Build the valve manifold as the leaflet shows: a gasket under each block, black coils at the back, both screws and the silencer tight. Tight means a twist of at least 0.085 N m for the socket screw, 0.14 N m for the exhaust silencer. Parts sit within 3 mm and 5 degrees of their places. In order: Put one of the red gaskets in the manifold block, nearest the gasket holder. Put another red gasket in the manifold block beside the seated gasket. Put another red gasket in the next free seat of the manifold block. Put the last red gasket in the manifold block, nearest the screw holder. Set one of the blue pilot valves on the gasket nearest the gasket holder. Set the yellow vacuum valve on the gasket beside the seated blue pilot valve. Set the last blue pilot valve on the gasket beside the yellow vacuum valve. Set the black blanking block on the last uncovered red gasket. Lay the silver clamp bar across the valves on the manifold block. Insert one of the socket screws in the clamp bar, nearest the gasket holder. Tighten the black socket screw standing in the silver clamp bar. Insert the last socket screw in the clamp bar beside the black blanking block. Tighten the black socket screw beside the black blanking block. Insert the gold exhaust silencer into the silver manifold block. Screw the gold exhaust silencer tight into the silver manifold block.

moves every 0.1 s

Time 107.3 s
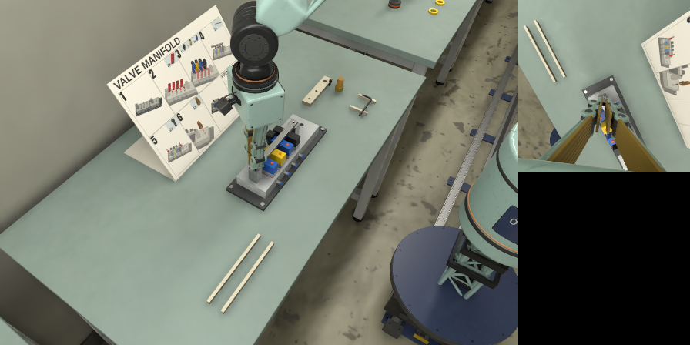C551 R499683407500600500469500595008e582515404

R501501501500515500510
R501501501501506500509
R501501501501501499500
hold
hold
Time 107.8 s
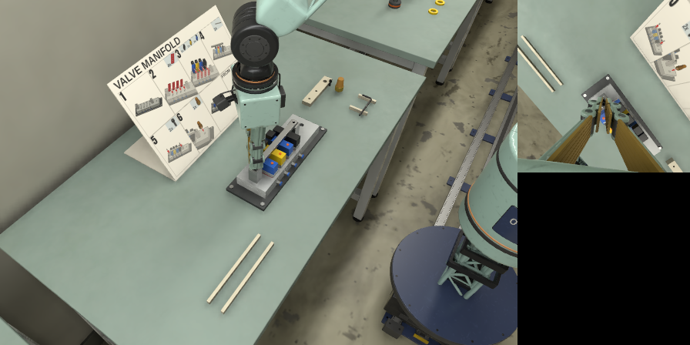C551 R499683407500600500483500599008e582515403

hold
hold
hold
R500499500500492500500
R500500500500476500500
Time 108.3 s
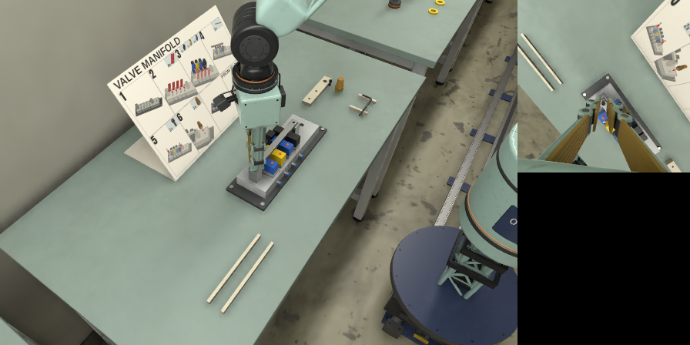C551 R499684407500600500479500598017e582515404

R500500500500463500500
R500500500500459500500
R500500500500458500500
R500500500500458500500
R500500500500458500500
